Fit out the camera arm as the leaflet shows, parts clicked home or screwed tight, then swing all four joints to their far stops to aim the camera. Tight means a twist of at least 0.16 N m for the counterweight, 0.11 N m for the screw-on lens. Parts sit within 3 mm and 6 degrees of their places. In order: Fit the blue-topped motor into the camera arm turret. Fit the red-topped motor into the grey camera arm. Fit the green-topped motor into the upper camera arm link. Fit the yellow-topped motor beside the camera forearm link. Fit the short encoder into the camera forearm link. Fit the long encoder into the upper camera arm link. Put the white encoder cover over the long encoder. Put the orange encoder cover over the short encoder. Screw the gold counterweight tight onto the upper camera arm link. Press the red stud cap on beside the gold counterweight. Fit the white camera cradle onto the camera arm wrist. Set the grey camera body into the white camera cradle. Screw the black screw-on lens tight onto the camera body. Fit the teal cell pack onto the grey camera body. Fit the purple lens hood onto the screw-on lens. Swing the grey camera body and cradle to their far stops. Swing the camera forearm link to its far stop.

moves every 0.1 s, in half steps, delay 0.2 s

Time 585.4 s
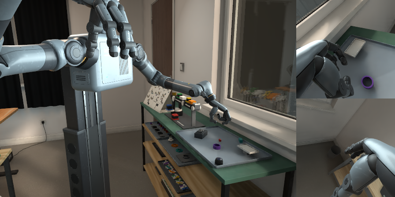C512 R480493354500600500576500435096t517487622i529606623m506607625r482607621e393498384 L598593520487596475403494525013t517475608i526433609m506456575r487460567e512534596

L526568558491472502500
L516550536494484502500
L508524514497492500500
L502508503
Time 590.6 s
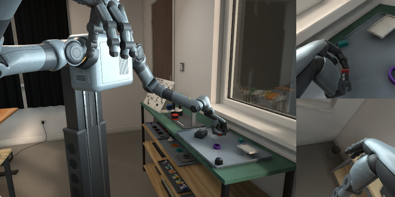C512 R480493354500600500576500435096t517487622i529606623m506607625r482607621e393498384 L604613534494597475400494500000t516467607i525445609m506455564r487458557e505545589

L500496490558502487500
L500498490558500487500
L500498490557500488500
L499500493558500487500
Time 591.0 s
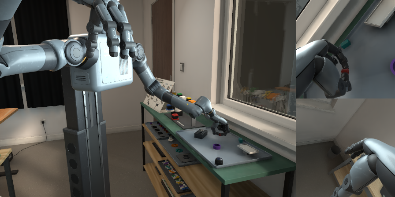C512 R480493354500600500576500435096t517487622i529606623m506607625r482607621e393498384 L604613533504599515400504500000t516467607i525445609m506455564r487458557e508548583

L499500493558500487500e534506453
L499500493556500486500
L501502494545500489500
L499506496535500493500
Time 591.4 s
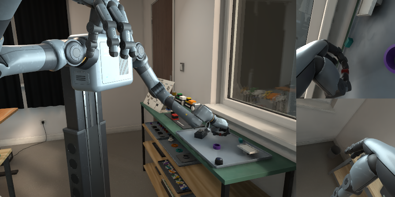C512 R480493354500600500576500435096t517487622i529606623m506607625r482607621e393498384 L605612533513583555401513503000t516467607i525445609m506455564r487458557e514551574

L500514497522500495500
L500522500512500498500t503494498i500508495r500499499
L500518500
hold
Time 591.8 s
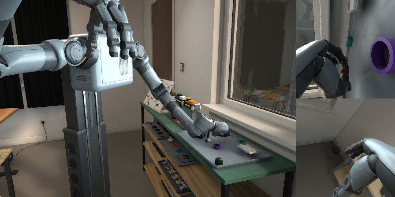C512 R480493354500600500576500435096t517487622i529606623m506607625r482607621e393498384 L605613533516567572402517506000t516467607i525445609m506455564r487458557e518552565

hold
hold
L498510501
L500518500
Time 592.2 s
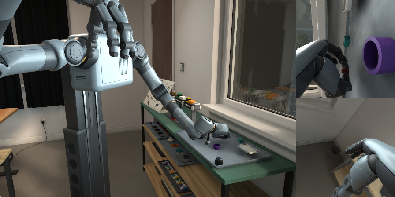C512 R480493354500600500576500435096t517487622i529606623m506607625r482607621e393498384 L605615533516567573402517507001t517467607i525445609m506455564r486457556e518552563

L500522500
L500518500
L500512500
hold
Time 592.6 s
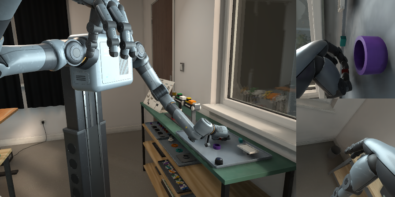C512 R480493354500600500576500435096t517487622i529606623m506607625r482607621e393498384 L605618533516567573402517507001t517467607i525445609m506455564r486457556e518553562

hold
hold
Lt501497499i500504498
Lt499500500i500501500
Lt500501500i500499500
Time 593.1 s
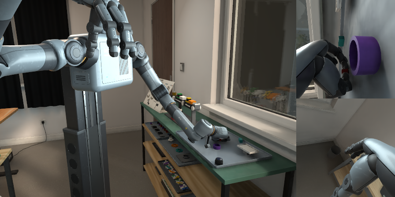C512 R480493354500600500576500435096t517487622i529606623m506607625r482607621e393498384 L605619533516567573402517507001t517467607i525445609m506455564r486457556e518553561

Lt500502500i500498500
Lt501502500i500497500
Lt500503500i500497500
Lt500507500i501490500m500501504r500501504
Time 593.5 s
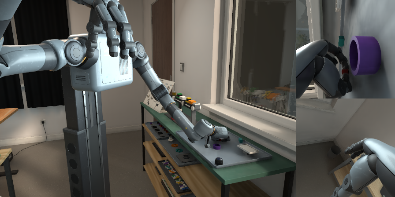C512 R480493354500600500576500435096t517487622i529606623m506607625r482607621e393498384 L605619533516567573402517507003t517469608i525444609m506455564r486457556e518553561

Lt500505500i501491500m500501507r500503506
Lt501502500i501494500m500502508r500503507
Lm500500506r500501506
Lt500499500m500500504r500500505
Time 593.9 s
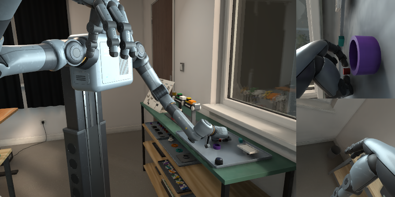C512 R480493354500600500576500435096t517487622i529606623m506607625r482607621e393498384 L605619533516567573402517507012t517474607i526435609m506456567r487458559e518553561

Lm500499503
hold
hold
hold
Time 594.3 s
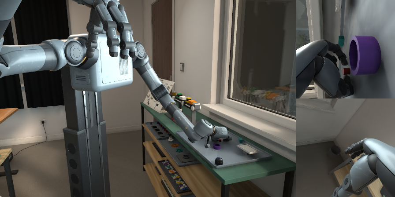C512 R480493354500600500576500435096t517487622i529606623m506607625r482607621e393498384 L605619533516567573402517507012t517474607i526434609m506456574r487460566e518553561

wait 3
L496486485t500501500i500499500
L493472472497500500500
L493468472490500503500
L496472485481500505500
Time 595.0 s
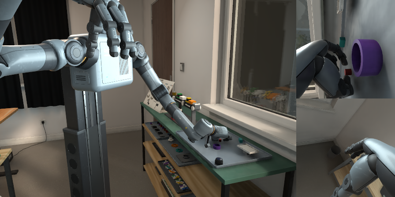C512 R480493354500600500576500435096t517487622i529606623m506607625r482607621e393498384 L604617531516567572402517507013t517474607i526433609m506456575r487460566e518553561

L501478502469500507500
L502484516458500511500e484488557
L503486520450500512500e480486565
L505486522448500511500
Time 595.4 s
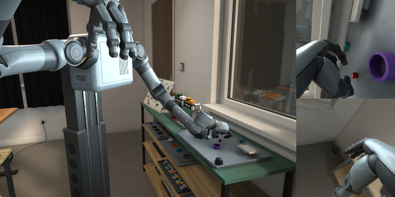C512 R480493354500600500576500435096t517487622i529606623m506607625r482607621e393498384 L604613528513580559401514504013t517474607i526433609m506456575r487460566e516553565

L505486522446500512500
L505486522448500511500
L504488517455500511500
L501492514463500509500
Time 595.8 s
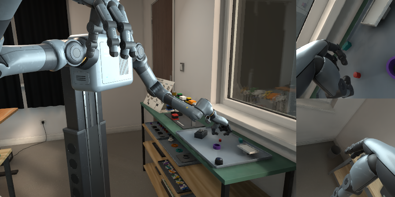C512 R480493354500600500576500435096t517487622i529606623m506607625r482607621e393498384 L604610531505597524400505501013t517474607i526433609m506456575r487460566e511550579

L498500507477500506500
L496508501488498502500
L498508497
L499504498500500500500
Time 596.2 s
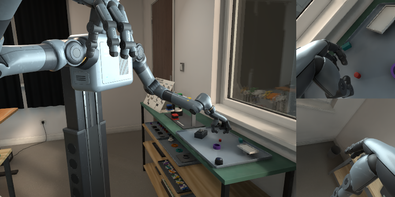C512 R480493354500600500576500435096t517487622i529606623m506607625r482607621e393498384 L604610533500600501400500500013t517474607i526433609m506456575r487460566e507547585

hold
hold
hold
hold
L500514497500502500500
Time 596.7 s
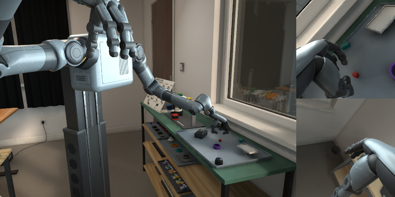C512 R480493354500600500576500435096t517487622i529606623m506607625r482607621e393498384 L604610533500600500400500500013t517474607i526433609m506456575r487460566e506548585

L502530496500506500500
L500540497
L500542500
L498538501
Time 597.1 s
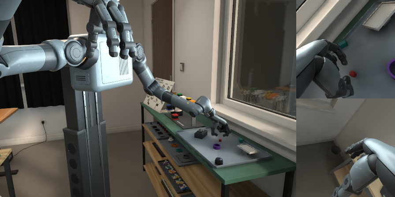C512 R480493354500600500576500435096t517487622i529606623m506607625r482607621e393498384 L604615532500600500400500502013t517474607i526433609m506456575r487460566e506548584

L499530498
L499516498
L500506500
hold
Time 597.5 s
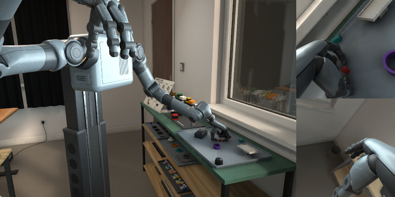C512 R480493354500600500576500435096t517487622i529606623m506607625r482607621e393498384 L604622532500600500400500503013t517474607i526433609m506456575r487460566e506551581

hold
L498504501t500498501i500502501
L498502501t500495500i499504500
hold
Li499505500
Li499504500
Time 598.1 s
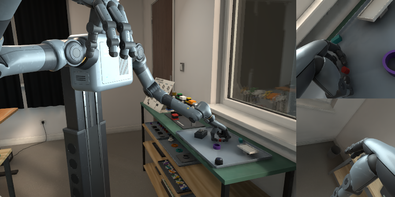C512 R480493354500600500576500435096t517487622i529606623m506607625r482607621e393498384 L604622532501600500400501503011t517473607i526435609m506456575r487460566e506551581

Li499504500
Lt500499500i499504500
Lt500498501i500504501
Lt500500501i500502501
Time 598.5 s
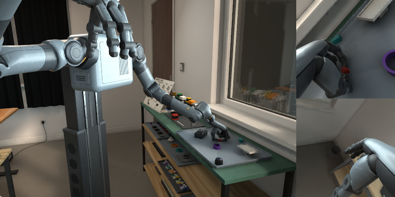C512 R480493354500600500576500435096t517487622i529606623m506607625r482607621e393498384 L604622532500600500400500503005t517469607i525440608m506456575r487460566e506551581

Lt500499499i500501499
Lt501496498i500503497m500500497r500500497
Lt501493497i500506496
L500498500t501494498m500500497r500500497
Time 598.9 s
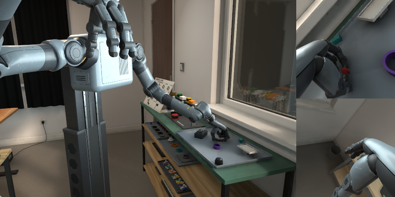C512 R480493354500600500576500435096t517487622i529606623m506607625r482607621e393498384 L604622532500600500400500502003t517469607i525442609m506456575r487460566e506551581

L500492500t501493498i500506497m500500497r500500497
L501482502i499507497m500500497r500500497e504490512
L500476500m500500497
L500476500m500500497r500500497
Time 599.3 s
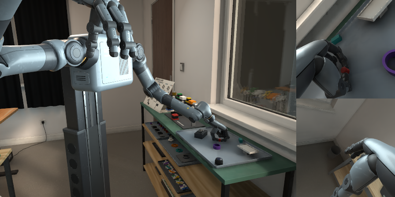C512 R480493354500600500576500435096t517487622i529606623m506607625r482607621e393498384 L604621532500600500400500502002t517467606i525443608m506456571r487460563e506551581

L500480500
L501488502m500500497r500499497
hold
Lm500500497r500499498
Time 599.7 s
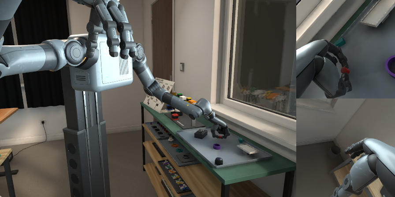C512 R480493354500600500576500435096t517487622i529606623m506607625r482607621e393498384 L604616532500600500400500502001t517467607i525443608m506456568r487460559e506549584

hold
L498496501
L498476501m500499499r500498499
L498452501
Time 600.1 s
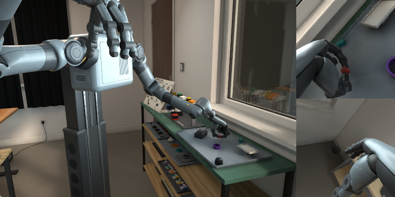C512 R480493354500600500576500435096t517487622i529606623m506607625r482607621e393498384 L604616532500600500400500502001t517467607i525443608m506456564r487459557e506549584

L501432504
L501422514
L501418530
L502420547e499456547
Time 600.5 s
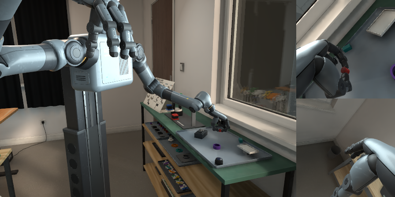C512 R480493354500600500576500435096t517487622i529606623m506607625r482607621e393498384 L604605533501600500400501503002t517467607i525443608m506455563r486457556e506546587

L504430569
L503442587501502502500
L502458606
L503472616
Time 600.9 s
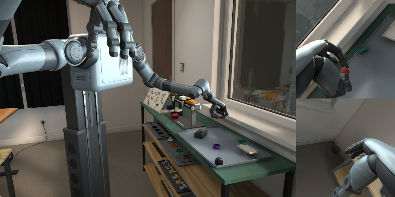C512 R480493354500600500576500435096t517487622i529606623m506607625r482607621e393498384 L604589545500600500400500503002t517467607i525443608m506455563r486457556e505538597

L501480622
L496482623500502500500
L492482624
L486482624
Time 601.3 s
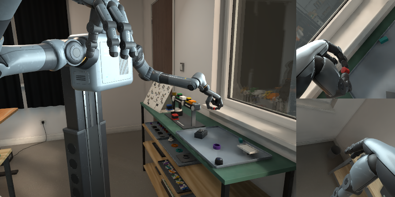C512 R480493354500600500576500435096t517487622i529606623m506607625r482607621e393498384 L604583570500600500400500504002t517467607i525443608m506455563r486457556e498528607

L481482623
L475482622
L471482621501500502500
L464482618501502502500
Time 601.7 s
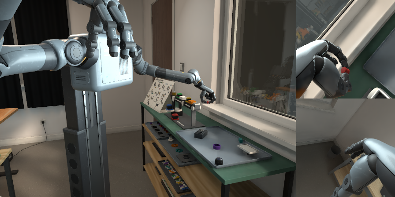C512 R480493354500600500576500435096t517487622i529606623m506607625r482607621e393498384 L601579596501600500400501505002t517467607i525443608m506455563r486457556e489518614

L458482618
L454480616
L449480612e467494503
L444482609e466516496
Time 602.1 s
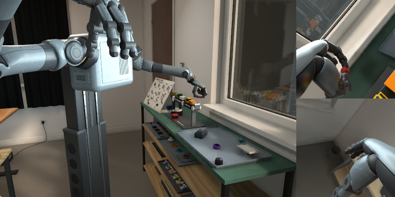C512 R480493354500600500576500435096t517487622i529606623m506607625r482607621e393498384 L593575622500600500400500506002t517467607i525443608m506455563r486457556e482511617

L438482608501502502500
L434482606e477516493
L432482603e484520492
L428484599
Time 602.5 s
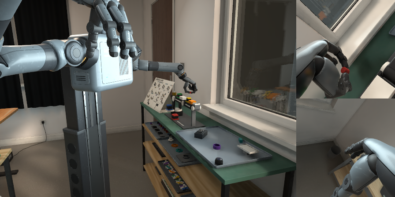C512 R480493354500600500576500435096t517487622i529606623m506607625r482607621e393498384 L580571646500600500400500507002t517467607i525443608m506455563r486457556e474512617

L425482598
L427482594501502502500
L437486578
L455492559
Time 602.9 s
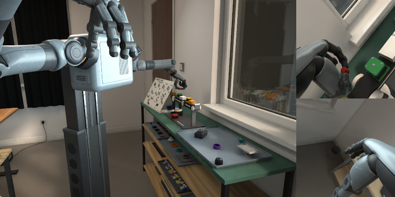C512 R480493354500600500576500435096t517487622i529606623m506607625r482607621e393498384 L565567667500600500400500507002t517467607i525443608m506455563r486457556e471514616

L475506536
L488520514
L497518502
hold
